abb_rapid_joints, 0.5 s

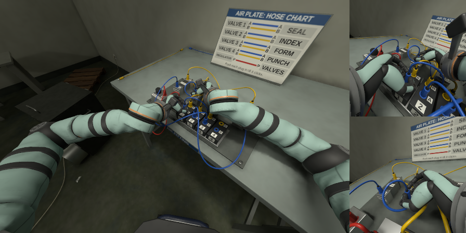R joints 74 38 -48 105 39 -81 150, 652 2 67, 45 72 -53, 86 -52 3, 8, tips 14 25 91, 15 54 91, 5 37 62. L joints 70 53 -51 128 47 -82 154, 551 28 64, 30 -77 -56, -93 -37 1, 8, tips 15 -24 90, 15 -51 91, 6 -38 52. Torso joints 137. Base. Head 9 33. Camera 224 14 380, 64 12 -75, 14 -99 -4
T_ROB_R: MoveAbsJ [73.7,37.6,-48.2,105.0,39.1,-81.3,149.6], vmax, fine, tool0;
T_ROB_R: g_MoveTo 7.7;
T_ROB_R: Set_thumb [14.3,25.0,90.9];
T_ROB_R: Set_index [14.6,54.0,91.5];
T_ROB_R: Set_middle [5.0,36.6,61.5];
T_ROB_L: MoveAbsJ [69.8,53.2,-50.5,128.4,47.2,-81.6,154.1], vmax, fine, tool0;
T_ROB_L: g_MoveTo 7.6;
T_ROB_L: Set_thumb [15.0,-24.1,90.5];
T_ROB_L: Set_index [15.2,-50.7,91.4];
T_ROB_L: Set_middle [5.7,-38.0,52.5];
Set_torso [137.3];
Set_base [0.0,0.0,0.0];
Set_head [8.5,33.3];

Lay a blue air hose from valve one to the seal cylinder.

T_ROB_R: MoveAbsJ [74.4,37.6,-47.4,105.5,40.4,-82.6,149.6], vmax, fine, tool0;
T_ROB_R: g_MoveTo 6.8;
T_ROB_R: Set_thumb [14.3,25.3,90.9];
T_ROB_R: Set_index [14.8,53.4,91.4];
T_ROB_R: Set_middle [5.0,36.4,62.9];
T_ROB_L: MoveAbsJ [72.6,53.7,-50.0,128.3,52.3,-84.1,153.5], vmax, fine, tool0;
T_ROB_L: g_MoveTo 6.8;
T_ROB_L: Set_thumb [15.0,-25.7,90.4];
T_ROB_L: Set_index [14.8,-54.3,91.4];
T_ROB_L: Set_middle [5.7,-36.0,58.5];
Set_base [0.2,0.1,0.0];
